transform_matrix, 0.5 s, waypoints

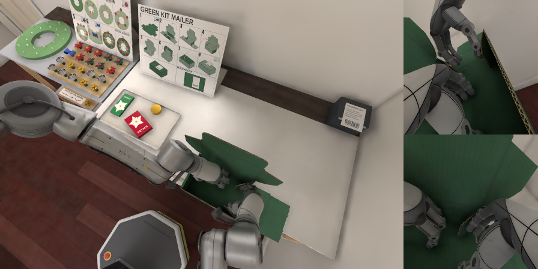R 525 -331 51, 7 31 -95, 94 -34 -4, 55, tips 13 16 134, 25 87 136, 7 88 136, -11 88 131. L 537 -217 18, 1 -1 -100, -24 97 -1, 66, tips 12 -10 134, 25 -92 135, 7 -92 135, -11 -92 131. Base. Camera 427 -275 728, 34 23 -91, 47 -88 -4
right matrix: 0.335 0.940 0.069 0.525 0.887 -0.340 0.314 -0.331 0.319 -0.044 -0.947 0.051; gripper: 0.055; thumb: 0.013 0.016 0.134; index: 0.025 0.087 0.136; middle: 0.007 0.088 0.136; ring: -0.011 0.088 0.131
left matrix: -0.970 -0.241 0.006 0.537 -0.242 0.970 -0.012 -0.217 -0.002 -0.013 -1.000 0.018; gripper: 0.066; thumb: 0.012 -0.010 0.134; index: 0.025 -0.092 0.135; middle: 0.007 -0.092 0.135; ring: -0.011 -0.092 0.131
base: 0.000 0.000 0.000

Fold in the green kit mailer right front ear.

right matrix: 0.193 0.981 0.017 0.525 0.926 -0.188 0.327 -0.408 0.324 -0.047 -0.945 0.110; gripper: 0.058; thumb: 0.013 0.014 0.134; index: 0.025 0.088 0.135
left matrix: -0.969 -0.246 0.002 0.536 -0.246 0.969 -0.017 -0.217 0.002 -0.017 -1.000 0.011; gripper: 0.051; thumb: 0.013 -0.017 0.134; middle: 0.006 -0.090 0.136
